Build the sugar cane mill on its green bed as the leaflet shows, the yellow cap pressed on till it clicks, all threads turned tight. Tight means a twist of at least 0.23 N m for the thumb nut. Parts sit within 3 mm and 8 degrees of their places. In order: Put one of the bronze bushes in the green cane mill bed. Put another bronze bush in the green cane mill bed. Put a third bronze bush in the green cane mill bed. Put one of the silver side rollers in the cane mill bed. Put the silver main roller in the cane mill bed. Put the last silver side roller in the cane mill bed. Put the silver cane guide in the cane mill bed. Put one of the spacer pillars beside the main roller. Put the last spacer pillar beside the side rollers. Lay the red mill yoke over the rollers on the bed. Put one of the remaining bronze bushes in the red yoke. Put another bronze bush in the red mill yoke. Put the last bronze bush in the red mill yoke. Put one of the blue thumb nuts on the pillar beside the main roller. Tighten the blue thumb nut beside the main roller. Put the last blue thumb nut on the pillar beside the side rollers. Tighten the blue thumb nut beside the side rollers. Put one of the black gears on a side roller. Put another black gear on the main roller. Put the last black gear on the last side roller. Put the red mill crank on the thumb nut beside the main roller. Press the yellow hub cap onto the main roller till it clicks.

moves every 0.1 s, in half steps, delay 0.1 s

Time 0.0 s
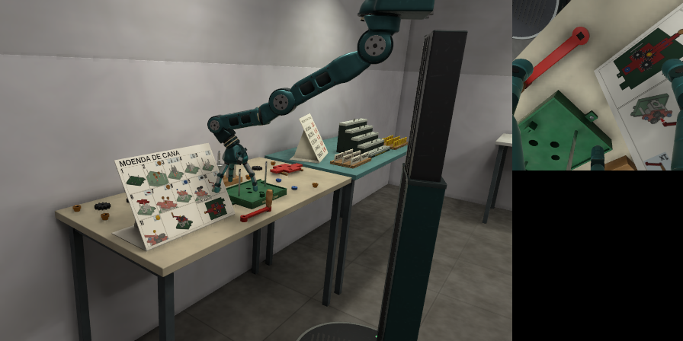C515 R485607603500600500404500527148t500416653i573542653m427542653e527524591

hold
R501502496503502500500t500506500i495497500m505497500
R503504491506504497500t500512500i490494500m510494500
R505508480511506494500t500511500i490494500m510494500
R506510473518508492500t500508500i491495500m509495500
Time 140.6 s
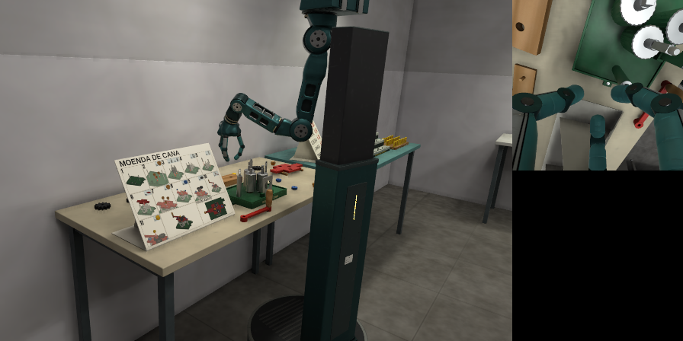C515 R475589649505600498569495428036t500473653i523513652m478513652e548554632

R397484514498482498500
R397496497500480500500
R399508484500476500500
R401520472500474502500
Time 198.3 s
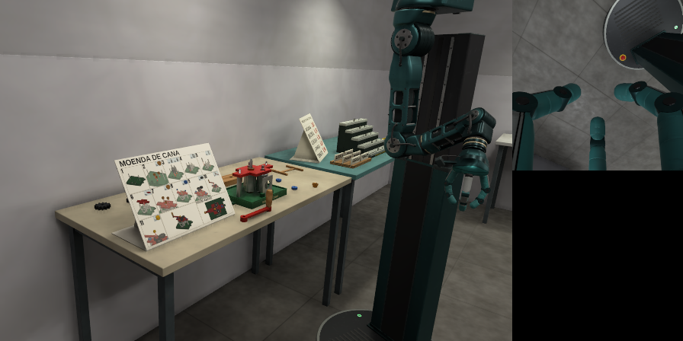C515 R657584515500600500549500587043t500470652i526515652m475515652e629555578

B570496429
R496498500 B572496426
B573495425
B574495423
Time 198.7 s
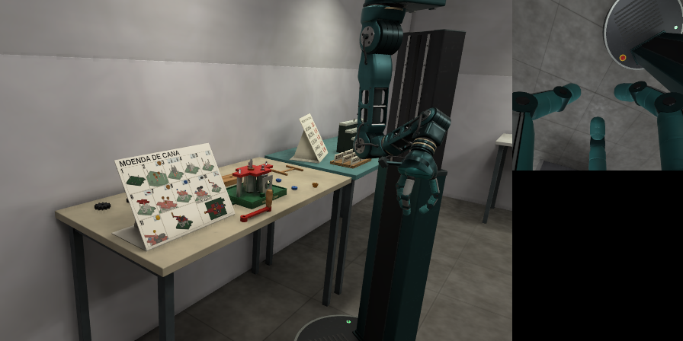C515 R607584500500600500569500573043t500470652i526515652m475515652e600555568

B575495424
B575495424
B575495423
B573495424
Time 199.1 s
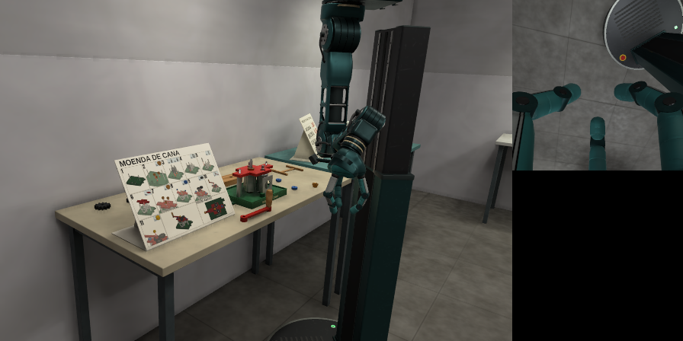C515 R558584497500600500583500555043t500470652i526515652m475515652e567555565

B572495426
B570495427
B568495430
B565495433
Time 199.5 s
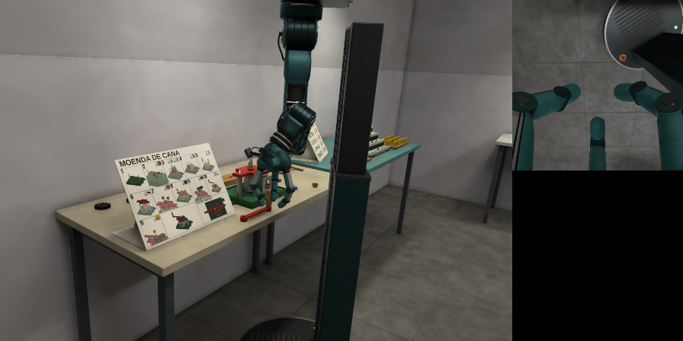C515 R511584505500600500594500535043t500470652i526515652m475515652e535555570

B562496437
B559496442
B555496446
B551497450
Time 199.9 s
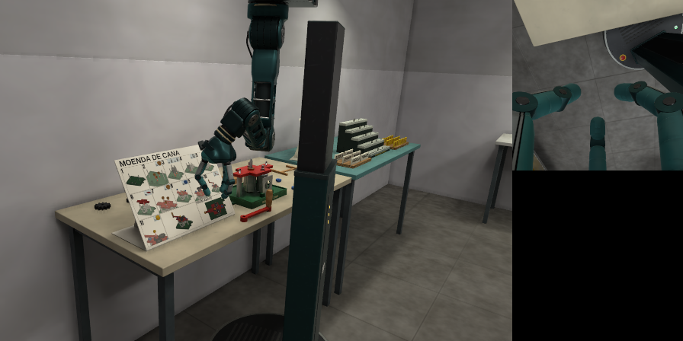C515 R474584520500600500599500517043t500470652i526515652m475515652e509555579

R503500500 B546497456
B541498461
B536498467
B530499473
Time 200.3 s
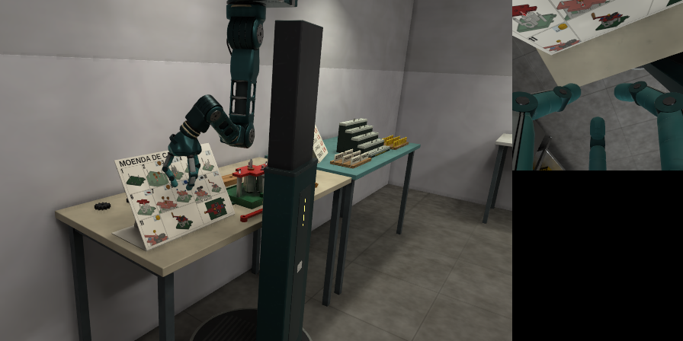C515 R449584535500600500600500503043t500470652i526515652m475515652e490555590

B525499479
B519499485
R504500497 B514499489
B508500494
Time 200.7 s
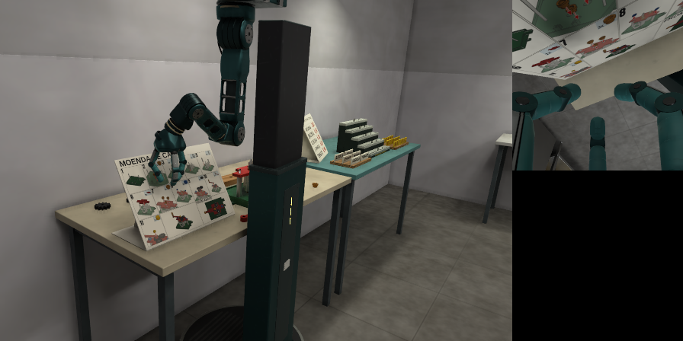C515 R437584544500600500600500496043t500470652i526515652m475515652e481555597

hold
hold
hold
hold
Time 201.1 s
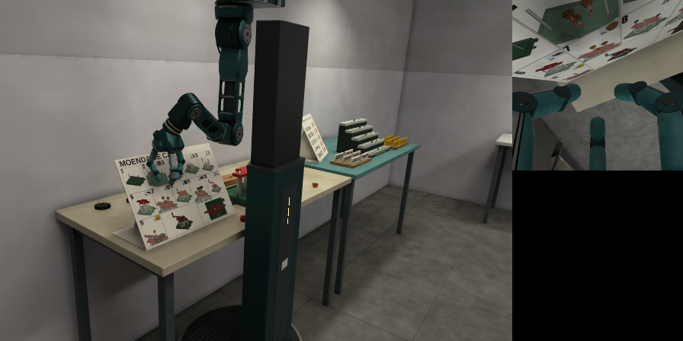C515 R436584545500600500600500496043t500470652i526515652m475515652e479555598

hold
hold
hold
hold
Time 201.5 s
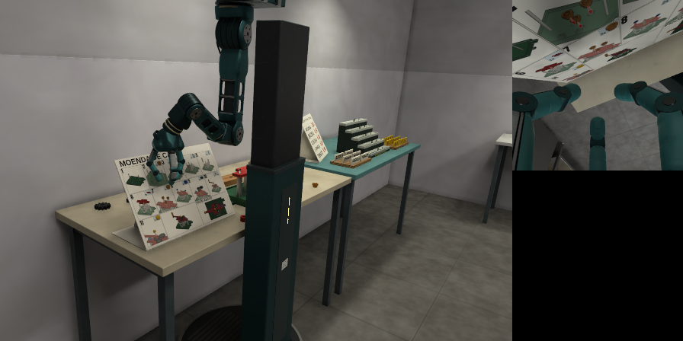C515 R435584545500600500600500495043t500470652i526515652m475515652e479555598

hold
R494486503500506504500
R484470510498516508500
R474450516497526514500
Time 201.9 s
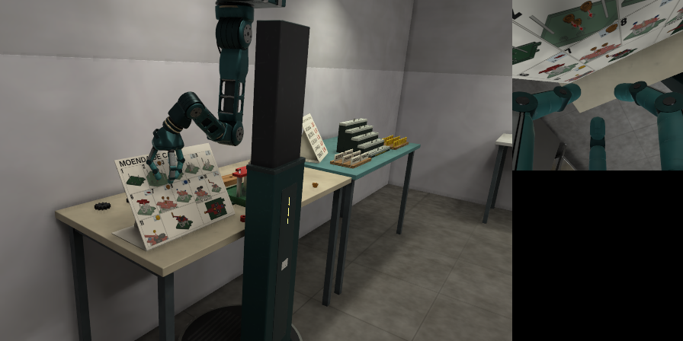C515 R435582546498600500600502492043t500470652i526515652m475515652e479555598

R464432522494536520500
R450418531492544525500
R439412540490552528500
R427420550487556529500
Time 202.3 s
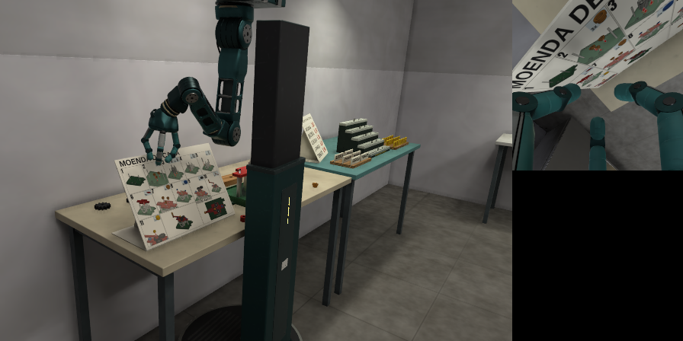C515 R427570550485599497594514469043t500470652i526515652m475515652e477554593

R419436557486558527500
R413460563482560522500
R411482567479562519500
R418508568475562514500
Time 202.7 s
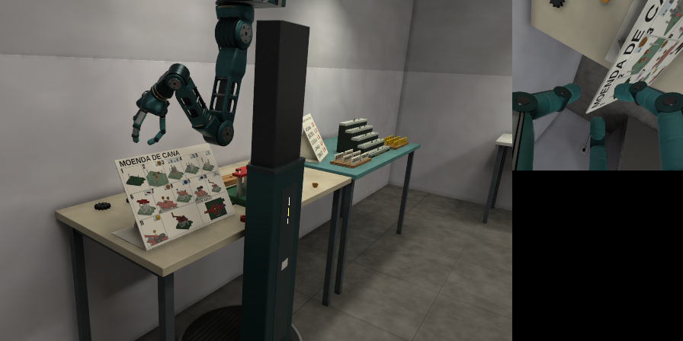C515 R408555563464593496565522427043t500470652i526515652m475515652e470553588

R425530563472562510500
R432550557469560509500
R438562551467560508500
R445568546466558505500
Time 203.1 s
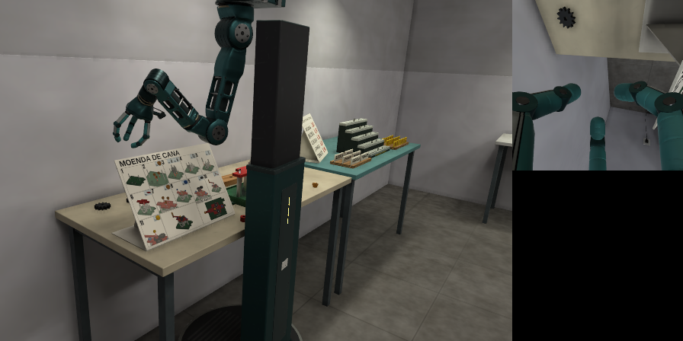C515 R392562576456589495525507403043t500470652i526515652m475515652e465553590

R449570541464558504500
R455570535462558503500
R458568533462558500500
R461564527464556500500
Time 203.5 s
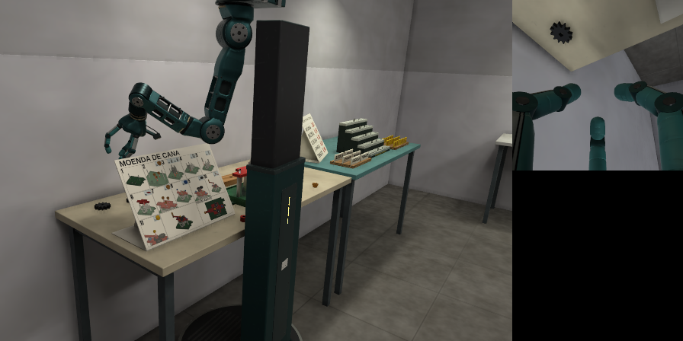C515 R382575583451587491488484402043t500470652i526515652m475515652e462552593

R464560522464558500500
R468558517465560498500
R470556514467560494500
R474554511471560492500
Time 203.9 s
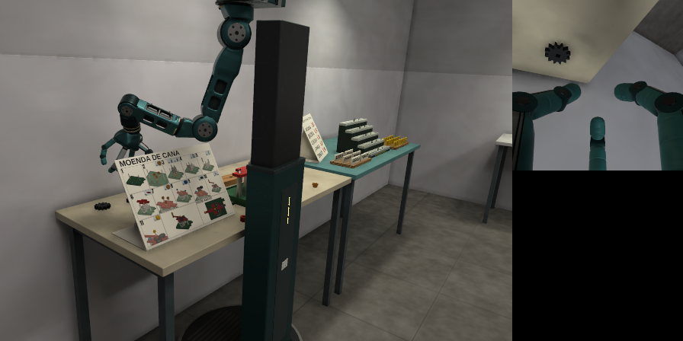C515 R373590588448585490445458428043t500470652i526515652m475515652e457551595

R478550509472560490500
R488548505473560486500
R500548504477562484500
R513548505478562482500
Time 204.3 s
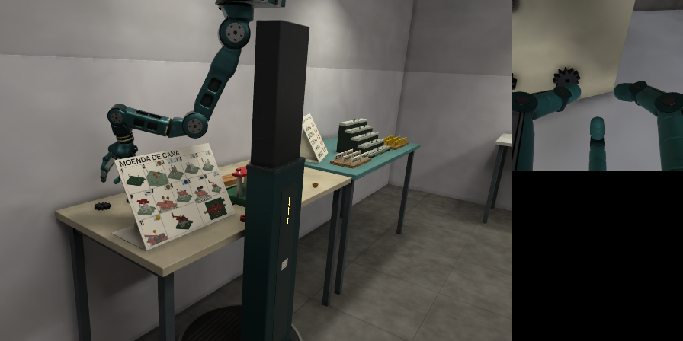C515 R370601590453588496417454468043t500470652i526515652m475515652e448548596

R523546503481562479500
R532542503483560476500
R538540504484560474500
R546540503484558469500
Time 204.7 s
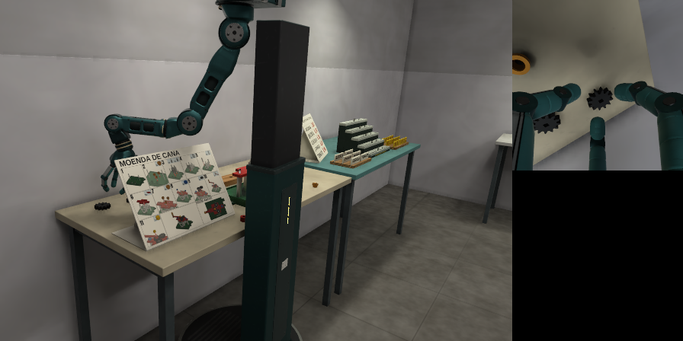C515 R376611591467594502407467515043t500470652i526515652m475515652e444546598

R552536504485556468500
R563532505488552471500
R570530504490542477500
R559524503493524483500
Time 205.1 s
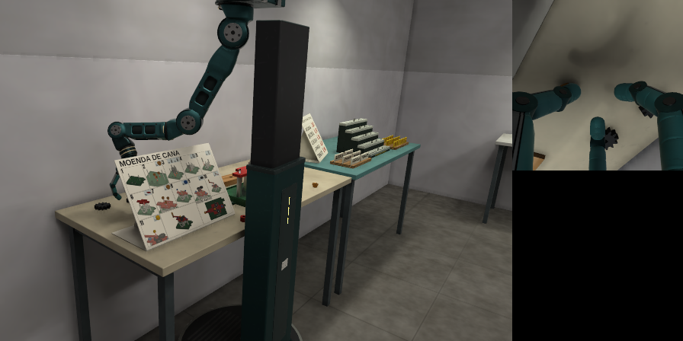C515 R388619592489599502416490553043t500470652i526515652m475515652e443546600

R539520502497508487500
R520514501
hold
hold
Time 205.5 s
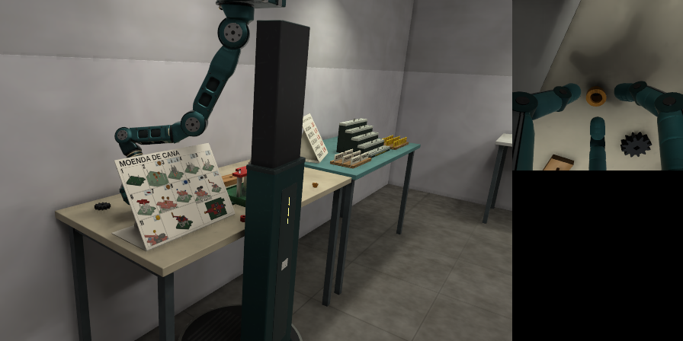C515 R396623592497600500419497559043t500470652i526515652m475515652e447548602

hold
R502510514499498497500
R503522524499498493500
R501532521498498495500
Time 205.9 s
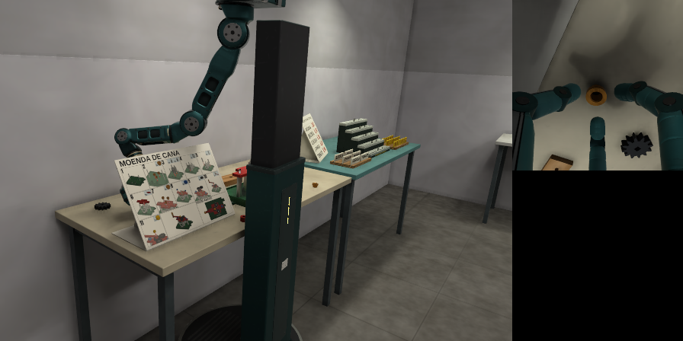C515 R396624594498600500419498558043t500470652i526515652m475515652e446548602

R499538511499498497500
R501532503
R500520500
hold
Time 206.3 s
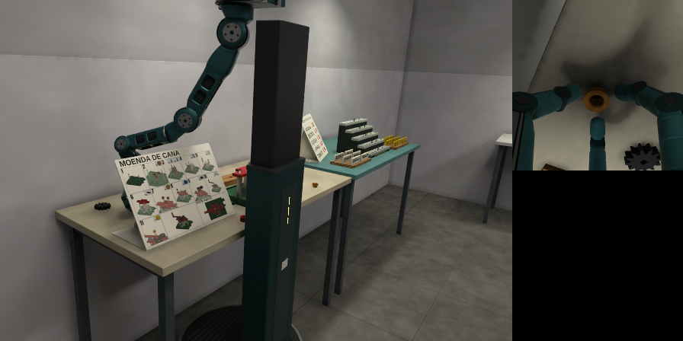C515 R396631596501600500418501557043t500470652i526515652m475515652e441545603

R500502500
R500500500
hold
Rt500502500i498499500m502499500
Rt500508500i493496500m507496500
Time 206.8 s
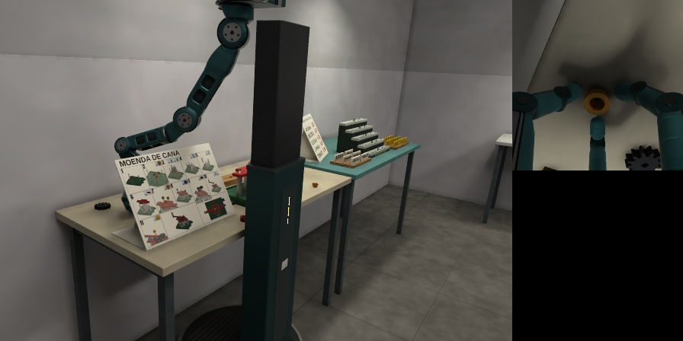C515 R396632596500600500418500557043t500470652i526515652m475515652e440545603

R501502498t500511500i490494500m510494500
R503502499500498500500t500502499i497498499m503498499
R500500500t500512495i484491492m516491492
Rt500523488i472484482m528484481
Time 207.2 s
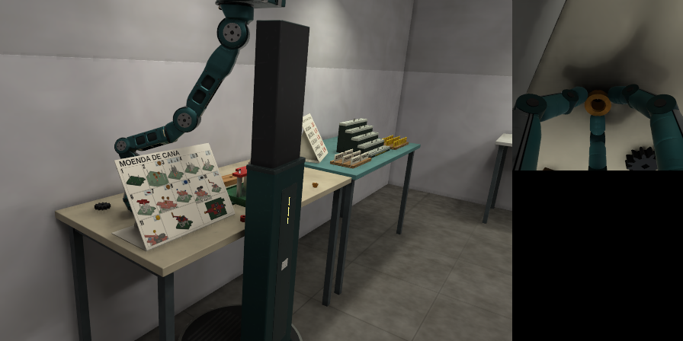C515 R396632596500600500418500557027t500478652i519511652m481511653e440545603

Rt500530483i465480474m535480473
hold
hold
R499494502i467481475m533481474
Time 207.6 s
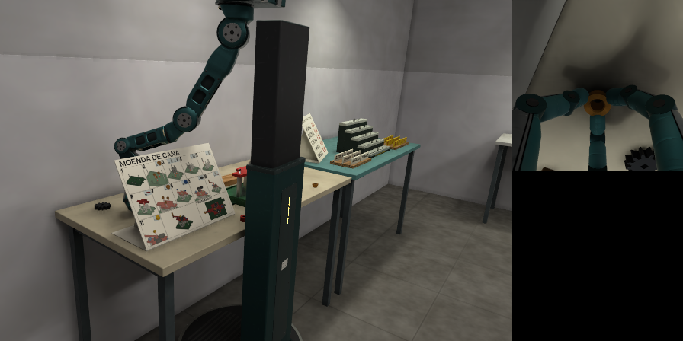C515 R396632596500600500418500557022t500480651i517510650m484509651e440544603

R496486507502500501500
R489476521503500504500
R482470536503498506500
R474466554504494509500
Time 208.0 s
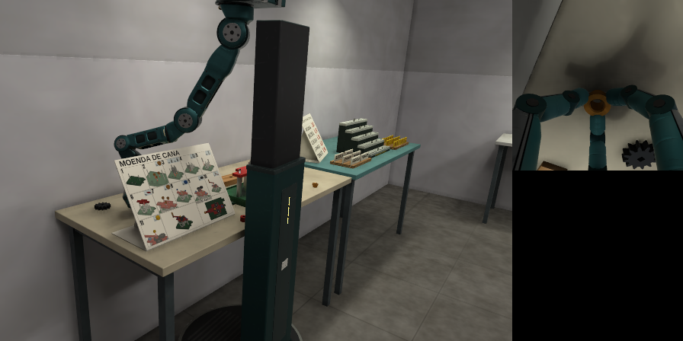C515 R395629598499600501418499557022t500480651i517510650m484509651e441545604

R471464573507492513500
R477470592508492515500
R490482603508490515500
R508494607507488513500
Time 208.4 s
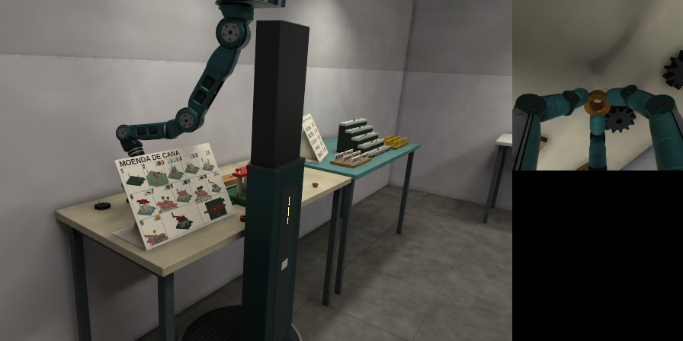C515 R389622612490599504415489552022t500480651i517510650m484509651e443546608

R524500607504486509500
R539506603503486504500
R552508599502484501500
R560506594503484499500
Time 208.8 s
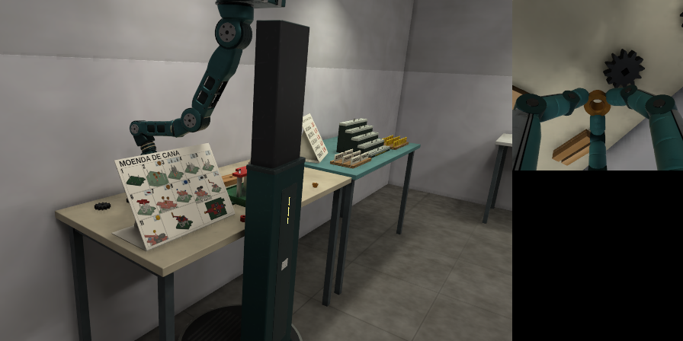C515 R393622635483598505412482543022t500480651i517510650m484509651e447546615

R566502590502484496500
R570498588502484496500
R573494585500484496500
R575490581500484496500
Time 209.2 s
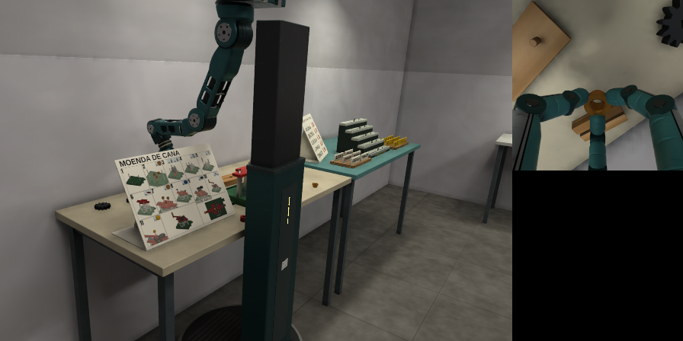C515 R407622655483599503407483532022t500480651i517510650m484509651e452547622

R577484578501484494500
R583480570501486494500
R589478564501486494500
R591474554501486494500
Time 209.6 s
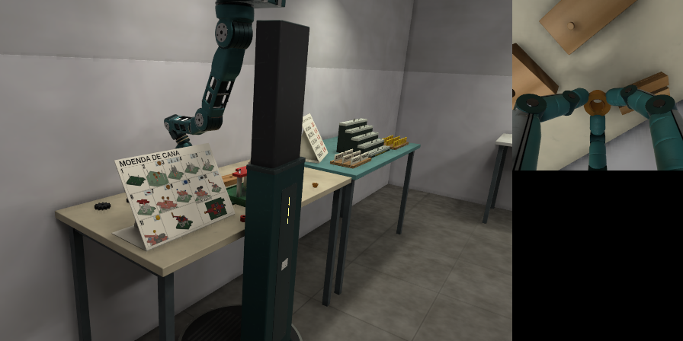C515 R423619672486599501403486522022t500480651i517510650m484509651e458548627

R595470547501486494500
R599468535503488495500
R601464523504488493500
R601458509504488493500
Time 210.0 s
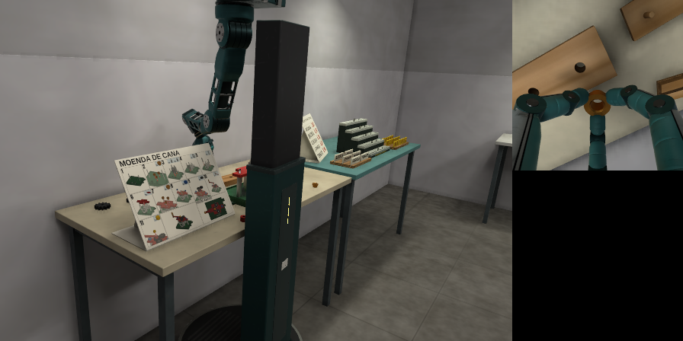C515 R444613682489599500401490512022t500480651i517510650m484509651e466549627

R601454500505490494500
R598450490506490492500
R594446483505490491500
R592442480504492493500
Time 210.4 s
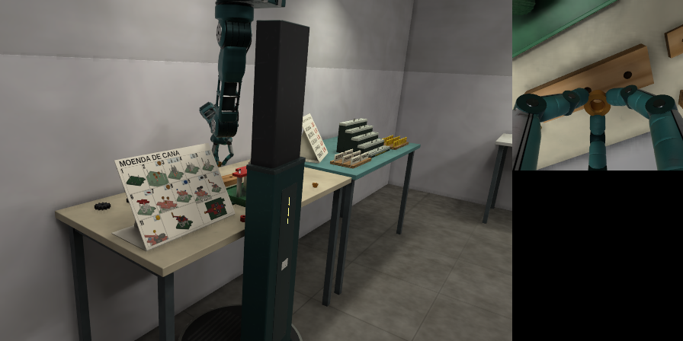C515 R465604683494600503400494504022t500480651i517510650m484509651e474552620

R588440478504494493500
R586438473502494492500
R583436471502494492500
R574442471500496491500
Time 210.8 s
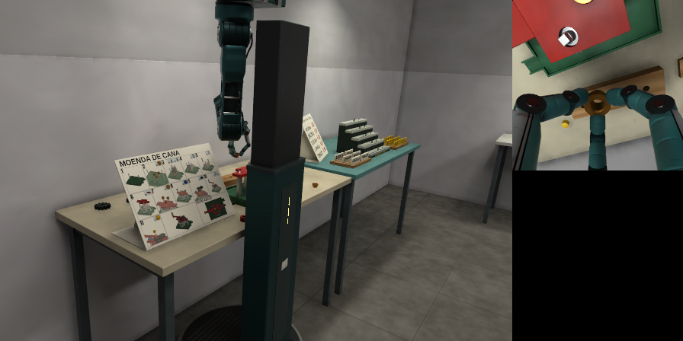C515 R485591678498600505400498498022t500480651i517510650m484509651e479554613

R559454472
R533482479497502496500
R509508487496504500500
R497514492
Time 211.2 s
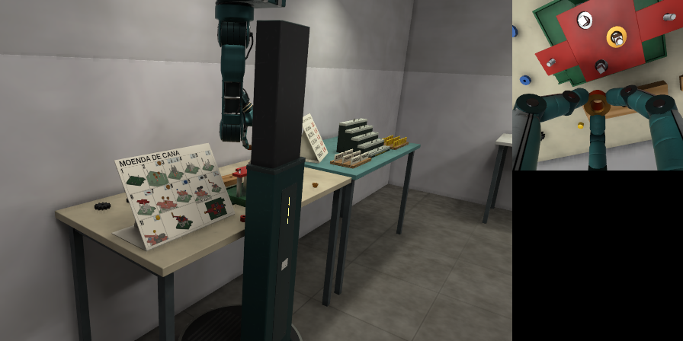C515 R498582672502600505400502497022t500480651i517510650m484509651e481554610

hold
R498502499498500499500
R499500502
hold
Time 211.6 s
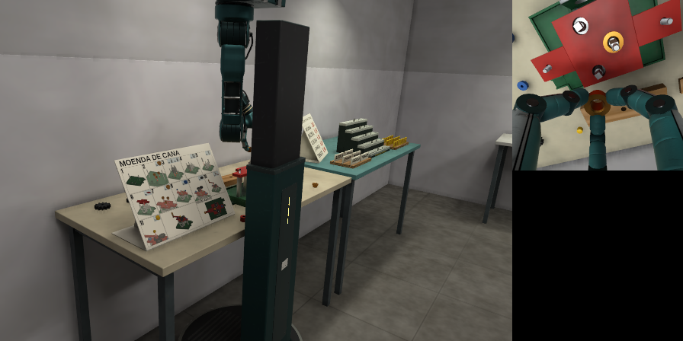C515 R497583671501600503400502498022t500480651i517510650m484509651e481554610

R500500500
R502510496500502500500
R503522495499506502500
R504536493496506503500
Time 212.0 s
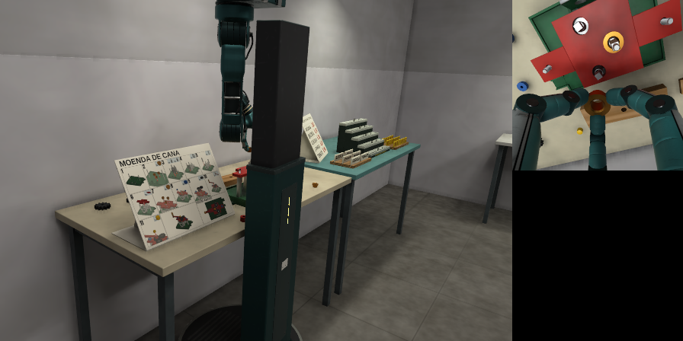C515 R497584671502600502400502499022t500480651i517510650m484509651e481554609

R506544492496506503500
R505542496
R502534496500504500500
R499530497500502500500
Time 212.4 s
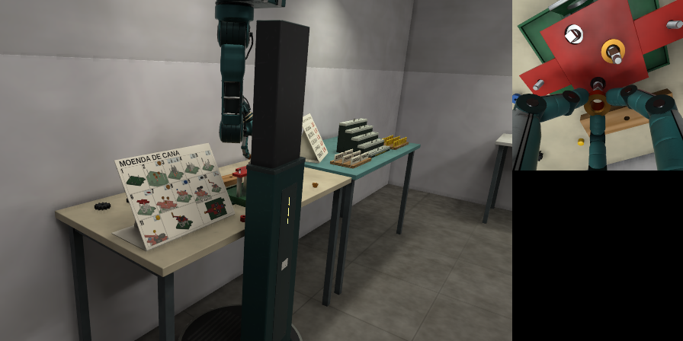C515 R498593670500600500400500503022t500480651i517510650m484509651e481555607

R498528499
R499528502
R500526500
R500522500
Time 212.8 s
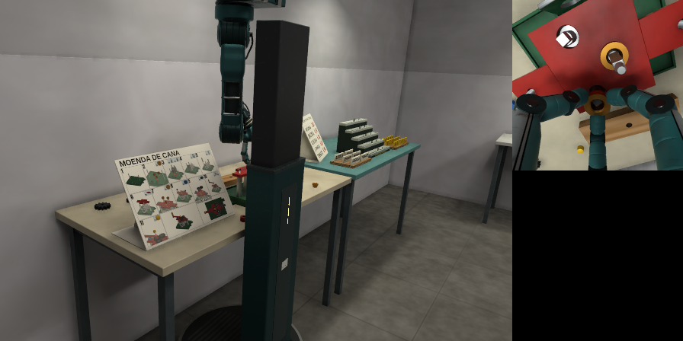C515 R498599669500600500400500504022t500480651i517510650m484509651e481555606

R500516500
hold
hold
hold
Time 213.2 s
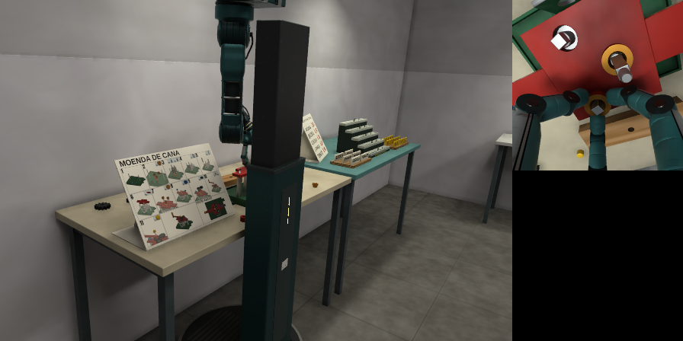C515 R498602669500600500400500504022t500480651i517510650m484509651e481555605

Rt500522488i474485483m526485483
R500502500t500508497i490494496m510494496
Rt500499500i500500501m500500501
R500500500t500499500i501500500m499500500
R504490502t500499499i501501499m499501499
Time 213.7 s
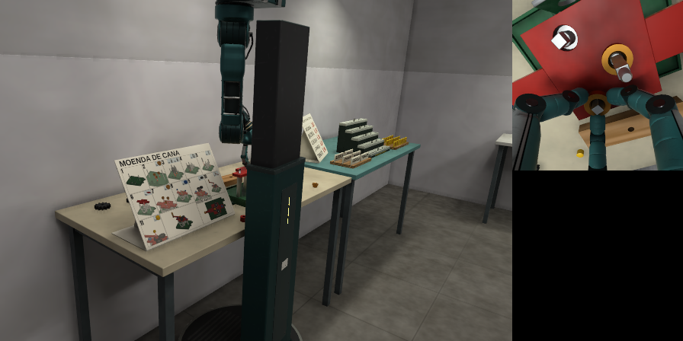C515 R498602670500600500400500504024t500479651i518510651m483510652e481555605

R510476503t500499499i502501499m498501499
R528460512t500495500i505503500m495503500
R546450519t500494501i506503501m493504501
R568450530497498501500t500495501
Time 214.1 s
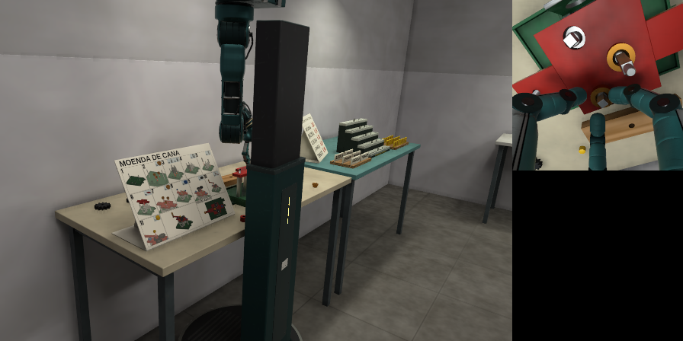C515 R500599670500600500400500503029t500477650i520512651m481511651e481555607

R585454540t500497501
R597460543t500498501
R600466542500498500500
R600472542
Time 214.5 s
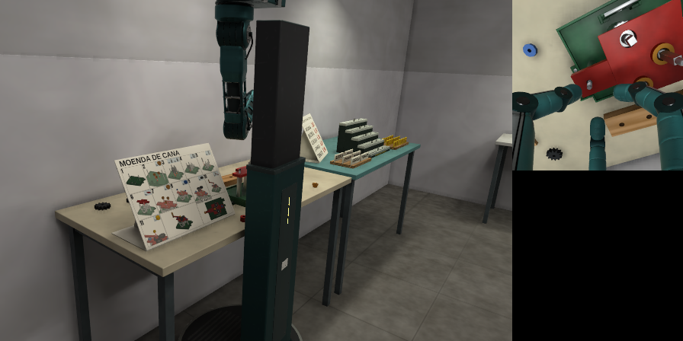C515 R518588678499600499400499503042t500471652i525515652m475515652e486553619

R600474542499496497500
R600476542
R601478543501498498500
R601482543503498499500
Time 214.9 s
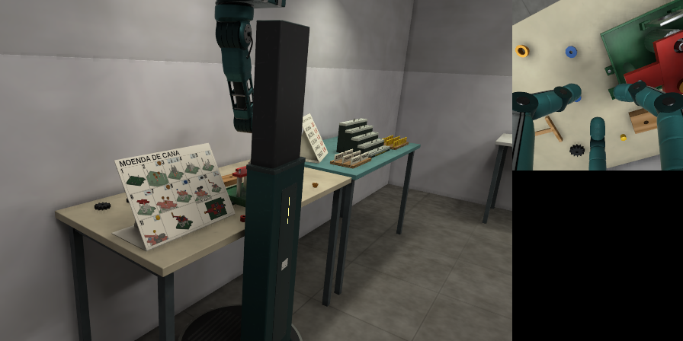C515 R536583686499600498400499500042t500470652i525515652m475515652e496547633

R602484542501496498500
R601484541501496498500
R599484540504496497500
R592486536504496497500
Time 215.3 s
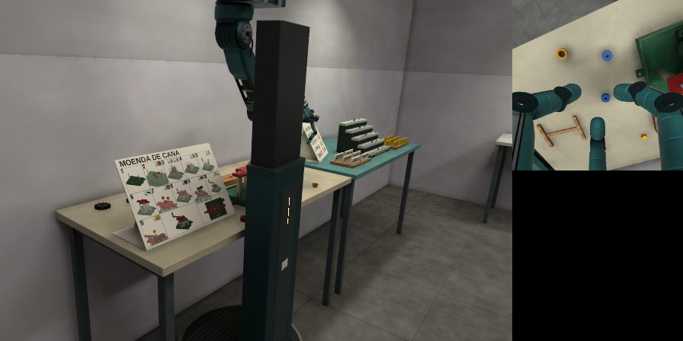C515 R561578697499600498400499498042t500470652i525515652m475515652e509538644

R580488532
R557492525503498499500
R536494517
R517498506
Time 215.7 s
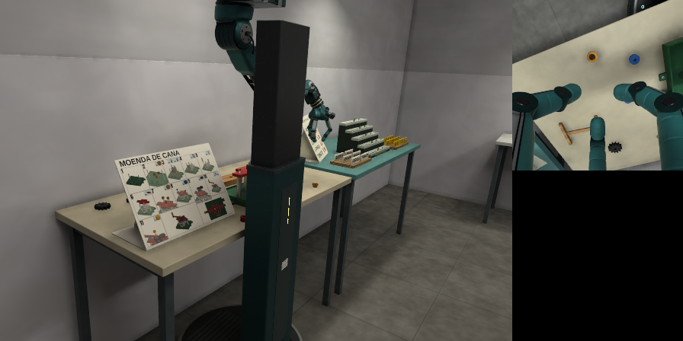C515 R578576703499600499400499496042t500470652i525515652m475515652e520526651

hold
hold
hold
hold
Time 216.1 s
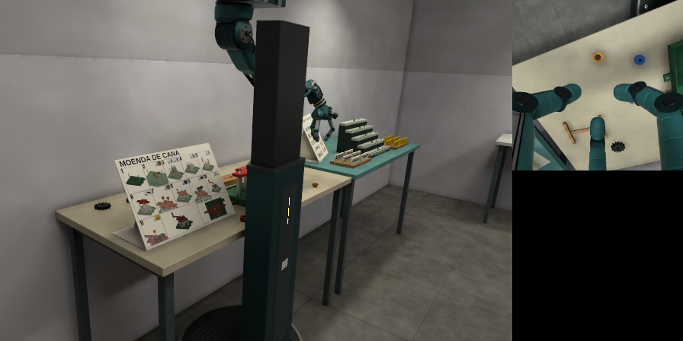C515 R580575704500600500400500495042t500470652i525515652m475515652e522525652

hold
R500502500
R500510500e498512499
R500522500e498526499
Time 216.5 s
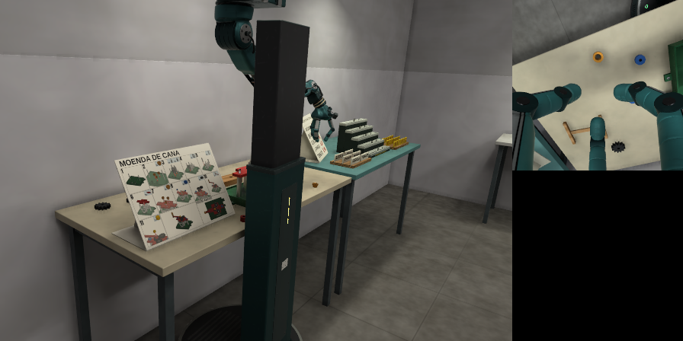C515 R580576704500600500400500495042t500470652i525515652m475515652e522525652

R498534499e498538499
R500544500e498542499
R500554500e498546499
R500554500e498546499
